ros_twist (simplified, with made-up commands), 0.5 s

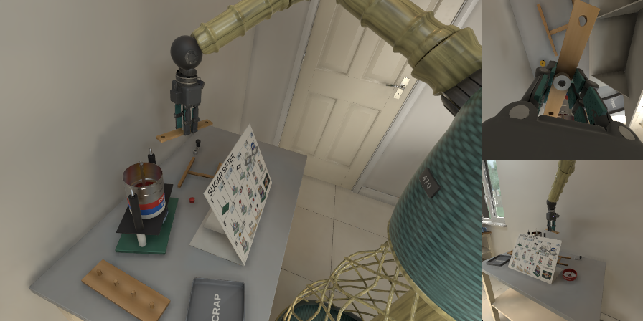R 792 -234 299, 0 1 -100, -88 48 0, 31. Base. Camera 489 408 720, 12 -78 -61, -96 -26 14

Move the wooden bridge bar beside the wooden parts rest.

twist: {linear: {x: -0.030, y: -0.151, z: -0.234}, angular: {x: 0.00, y: -0.01, z: -0.96}}
gripper: {position: 0.000}
cmd_vel: {linear: {x: 0.000, y: 0.000}, angular: {z: 0.000}}
